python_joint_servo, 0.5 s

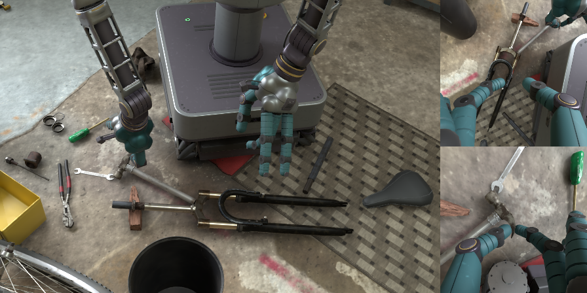R joints 69 114 22 59 66 -42 17, 267 -418 70, -26 -7 -96, -93 -26 27, 4, tips 0 -19 231, 37 136 228, 0 13 234, -37 137 227. L joints -15 96 -16 100 140 26 -116, 471 -76 342, 7 -37 -93, -98 -17 0, 41, tips 0 36 232, 37 -164 206, 0 -33 235, -37 -164 207. Torso joints 16. Camera 1372 -420 1402, -62 18 -76, 20 98 7
right.servo_j([1.212, 1.985, 0.384, 1.035, 1.156, -0.734, 0.293])
right.gripper.move(0.004)
right.move_thumb(0.000, -0.019, 0.231)
right.move_index(0.037, 0.136, 0.228)
right.move_middle(0.000, 0.013, 0.234)
right.move_ring(-0.037, 0.137, 0.227)
left.servo_j([-0.257, 1.679, -0.286, 1.740, 2.438, 0.458, -2.018])
left.gripper.move(0.041)
left.move_thumb(0.000, 0.036, 0.232)
left.move_index(0.037, -0.164, 0.206)
left.move_middle(0.000, -0.033, 0.235)
left.move_ring(-0.037, -0.164, 0.207)
torso.move(0.016)

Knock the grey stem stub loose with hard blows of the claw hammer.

right.servo_j([1.098, 2.026, 0.403, 0.917, 1.302, -0.941, 0.154])
right.gripper.move(0.000)
right.move_thumb(0.000, -0.003, 0.223)
right.move_index(0.037, 0.142, 0.224)
right.move_middle(0.000, -0.013, 0.222)
left.move_middle(0.000, -0.034, 0.235)
left.move_ring(-0.037, -0.164, 0.206)
